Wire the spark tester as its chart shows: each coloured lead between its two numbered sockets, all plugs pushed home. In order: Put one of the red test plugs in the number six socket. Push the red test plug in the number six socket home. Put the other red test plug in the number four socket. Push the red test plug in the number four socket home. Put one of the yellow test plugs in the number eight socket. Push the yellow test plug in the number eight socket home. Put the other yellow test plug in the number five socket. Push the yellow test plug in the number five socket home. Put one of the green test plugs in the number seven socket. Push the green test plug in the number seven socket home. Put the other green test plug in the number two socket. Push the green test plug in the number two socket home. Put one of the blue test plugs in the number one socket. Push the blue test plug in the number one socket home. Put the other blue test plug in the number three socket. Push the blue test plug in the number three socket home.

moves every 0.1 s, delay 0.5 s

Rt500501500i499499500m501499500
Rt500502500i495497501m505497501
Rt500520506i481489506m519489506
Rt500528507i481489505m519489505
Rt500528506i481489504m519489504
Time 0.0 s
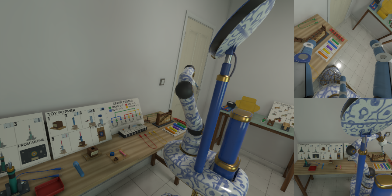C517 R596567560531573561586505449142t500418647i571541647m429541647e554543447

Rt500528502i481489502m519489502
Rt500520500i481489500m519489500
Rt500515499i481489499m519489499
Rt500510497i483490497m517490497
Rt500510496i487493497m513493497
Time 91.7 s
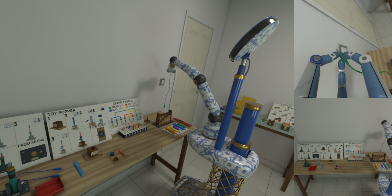C517 R570539659512549586493587451011t500481647i512500643m490501643e610539547

R512520450481513506500
R510528451477516508500
R507532453475518511500
R503534455475518512500
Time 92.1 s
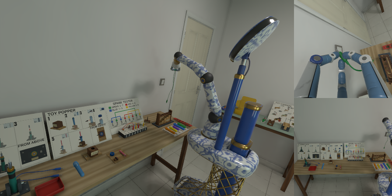C517 R578534638515557581488582444011t500481647i512500643m490501643e622532536

R499534457475518514500
R495534459476518516500e511496502
R492531461477518518500e519494503
R490526462479517519500e530492507
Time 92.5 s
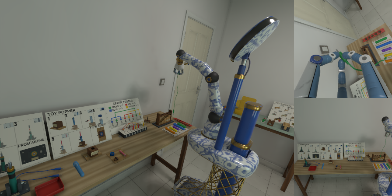C517 R583542620521574563472567431011t500481647i512500643m490501643e626531534

R488519463480517521500e548490521
R487516464481518522500e566494548
R484514465482517522500
R482512466484517524500
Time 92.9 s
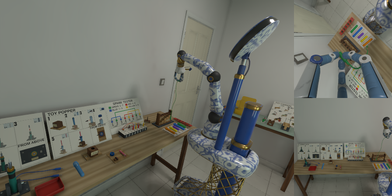C517 R582558599514595526441529425011t500481647i512500643m490501643e632529535

R480510466486517525500
R481509467488517526500
R482510471490517527500
R485510475491517526500
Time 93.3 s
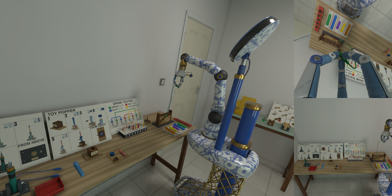C517 R577565585492600503423496437011t500481647i512500643m490501643e649526544

R487509478494514522500
R489507481496510517500
R493504488497505510500
hold
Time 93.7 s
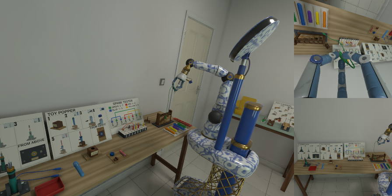C517 R567570570454588490419454464011t500481647i512500643m490501643e676531559

hold
hold
hold
hold
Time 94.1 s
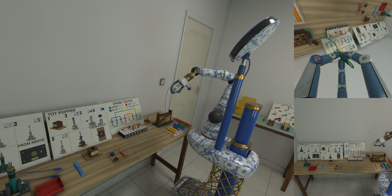C517 R561573563432573495429432480011t500481647i512500643m490501643e685534558

hold
R499501500
hold
hold
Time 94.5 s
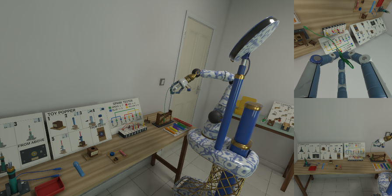C517 R561573562429570494431429483011t500481647i512500643m490501643e686534558

hold
hold
hold
B500504500
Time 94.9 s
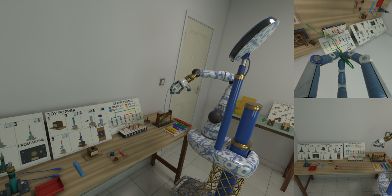C517 R561573562429570494431429483011t500481647i512500643m490501643e686534558

B500512500
B500521500
B500528501
B500535501
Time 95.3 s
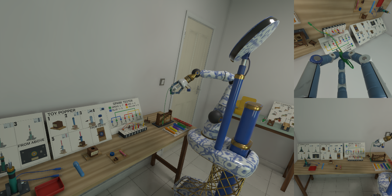C517 R561573562429570494431429483011t500481647i512500643m490501643e686534558

B500541500
B500546500
B500550501
B499552501
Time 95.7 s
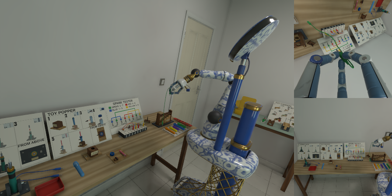C517 R557573558429570494431429483011t500481647i512500643m490501643e683534555

B499553501
B500552501
B500550501
B500546500
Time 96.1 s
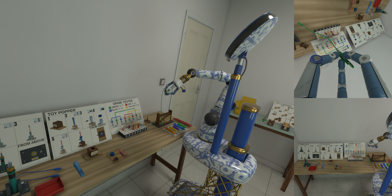C517 R544573545429570494431429483011t500481647i512500643m490501643e667534539

B500542500
B500536501
B500528501
B500520500
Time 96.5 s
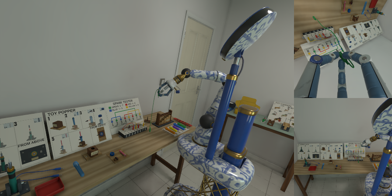C517 R528573529429570494431429482011t500481647i512500643m490501643e652534524

B500512500
hold
hold
hold
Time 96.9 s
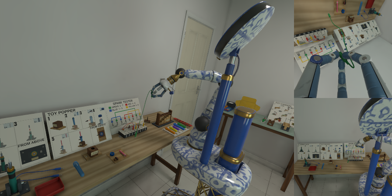C517 R516573517429570494431429482011t500481647i512500643m490501643e641534514

hold
hold
hold
R499509499
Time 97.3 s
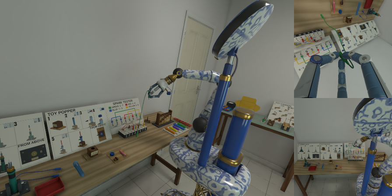C517 R513573514429570494431429482011t500481647i512500643m490501643e639534511

R497521497
R496537500
R496549506501501500500
R497550521
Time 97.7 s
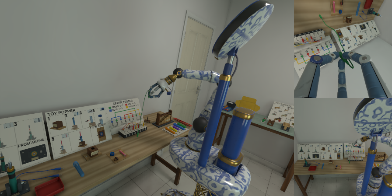C517 R513573515429570494432429482011t500481647i512500643m490501643e639534512

R497543536
R497533548
R497526554
R498524556e490512537
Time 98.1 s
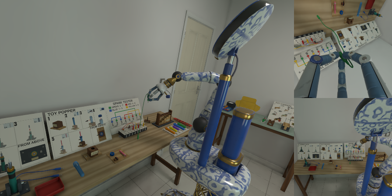C517 R512584514429570494432429482011t500481647i512500643m490501643e637534512

R498525556
R498529554
R497534550
R497540546
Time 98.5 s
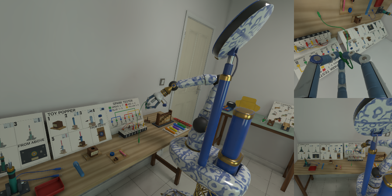C517 R511600527429570494432429482011t500481647i512500643m490501643e633534518

R497545542
R497549537
R498552531
R499555523
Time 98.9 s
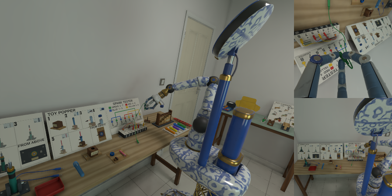C517 R509613552429570494432429482011t500481647i512500643m490501643e628543538

R499555515
R499547507
R500535502
R501519500
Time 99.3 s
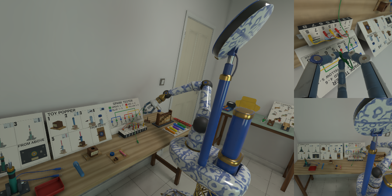C517 R508632568429570494432429482011t500481647i512500643m490501643e623555554

hold
R500501500
hold
hold
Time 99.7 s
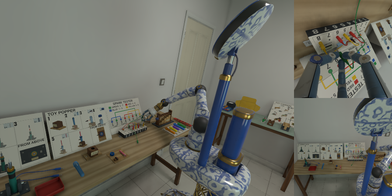C517 R507653573429570494432429482011t500481647i512500643m490501643e619566563

hold
R500499500
R500500500
R501504499
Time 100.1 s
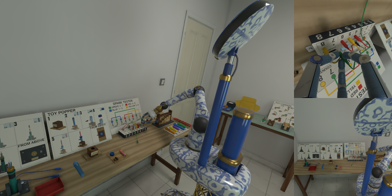C517 R507657573429570494431429482011t500481647i512500643m490501643e618566563

R502508498
R503510498
R502510498
R499508500
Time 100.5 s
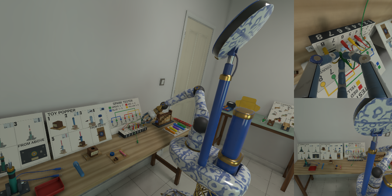C517 R507657573429570495431430482011t500481647i512500643m490501643e618566563

R496505501
R495503502
R496503502
R497502502
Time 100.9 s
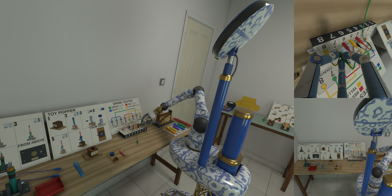C517 R508660573429570495431430482011t500481647i512500643m490502643e617568564

R498502502
R500502501
R503502500
R503501500
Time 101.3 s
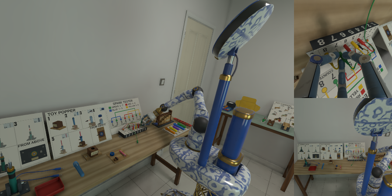C517 R507662573429570495431430482011t500481647i512500643m490502643e616569565

hold
hold
R500501501
R500503501
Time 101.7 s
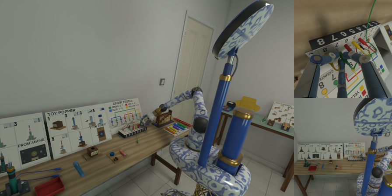C517 R506663574429571495431430482011t500481647i512500643m490502643e615570565

R500504500
R500504500
R500504500
R500504500
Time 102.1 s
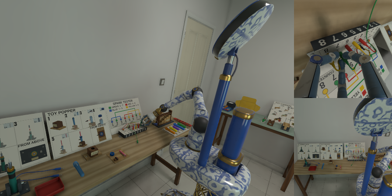C517 R507663574429570495431430482011t500481647i512500643m490502643e616570565

R500504500
hold
hold
Rt500503500i503506503m495506504
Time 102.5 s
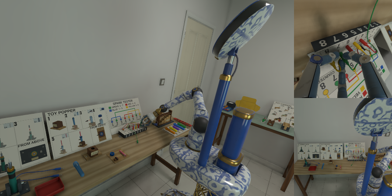C517 R507664574429570495431429482011t500481647i511502643m489503643e616571566

Rt500503499i499504502m499504502
R499501500500500499500t500507497i493500498m505500499
R497499500501500495500t500501500i502504501m498503501
R495497499501499489500i503504502m498503502
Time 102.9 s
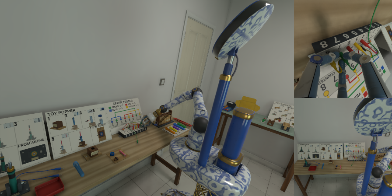C517 R507665574429570495431429482011t500481647i511502643m489503643e616571566

R495495499501498481500i503505502m497504503
R496492499502498475500m498502502
R496489499503498473500i500501500m499500500
R496488499502498473500i499499499m501499499e455486479
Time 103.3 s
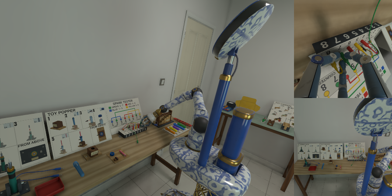C517 R507665574429571495431430482012t500484645i512505645m488506645e615571566

R497489499502498472500e462501490
R498491500502498473500i500499500e465510497
R498494500502499482500e476509499
hold
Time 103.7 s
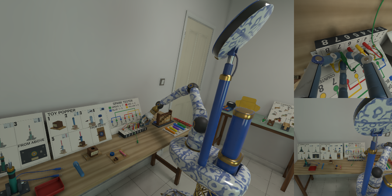C517 R506664574448585494417448479018t500484646i515509647m485509647e600559559

hold
hold
hold
hold
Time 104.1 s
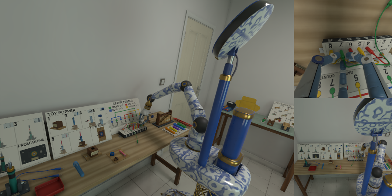C517 R506660573483599496405483475017t500484646i514508646m486508647e584558553

R500499500
R500499499
R500499499
hold
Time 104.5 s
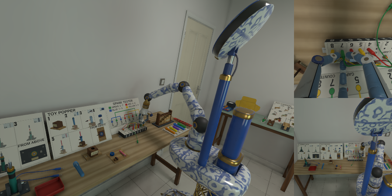C517 R506659573490599497404489475017t500484646i515508647m486508647e581559553

hold
R500499501t500505500i495497500m504497500
R499498501e503503503
Rt500505500i495497500m504497500e504504505
Rt500503499i495498498m504498498
Rt500509496i488493493m513493493e504504504
R500501500t500502499i497498498m503499498
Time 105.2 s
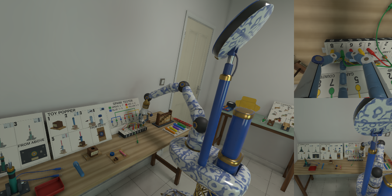C517 R506659573490599497404489475017t500484646i515508647m486508647e582559553

R501502501t500505498i492495496m508496496e504505505
R500503500t500509495i487493492m513493492e504505506
R500504500t500510495e503506506
R500505500t500509495e503507506
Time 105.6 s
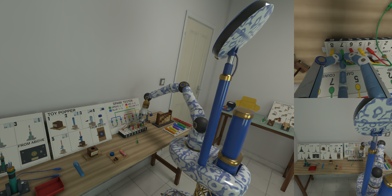C517 R506659573490599497404489475002t500491645i507504645m492504645e583560555

R500507500m512494493e502508506
R500509500t500508496i488493493e502508506
R500510500e502508506
R500511500t500509496m513493493e502509506
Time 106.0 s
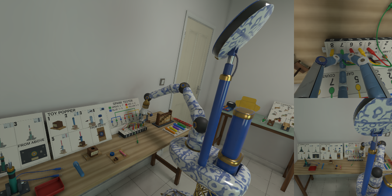C517 R506659574490599497404489475001t500492645i507504645m492504645e584562556

R500510500e502509506
R501510500e502509506
hold
R500510500t500507496m512494493
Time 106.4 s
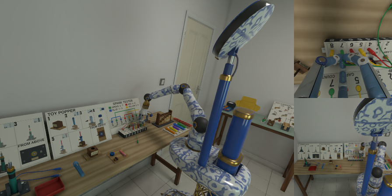C517 R506660574490599497404489475000t500492645i507504645m492504645e585564559

Ri489493493
Rm511494494
R500509500
R500505500t500503498i494496496m507496496
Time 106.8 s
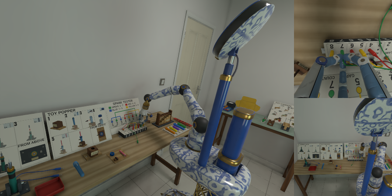C517 R506661574489599497404489475000t500492645i507504645m492504645e586567561

R500500500t500495501i503501500m498501500
R500497500t500489502i509505502m492505502
R500494500t500489502i510505502m491506502
R500490500i508504502
R500487500i503502501m497502501
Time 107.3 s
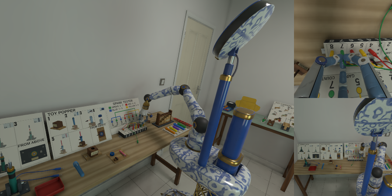C517 R506661574490599497404489475001t500492644i507504644m492504645e586567561

R500480500m499500500
R501472500
R503459497t500501500
R507449493
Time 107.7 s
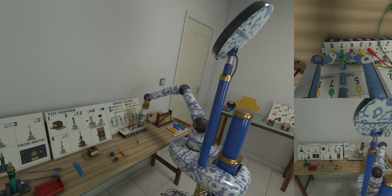C517 R506660574490599497404489475019t500482646i515509646m485509646e586566560

R515447485
R521452478
R521463477
R517475482e516479481
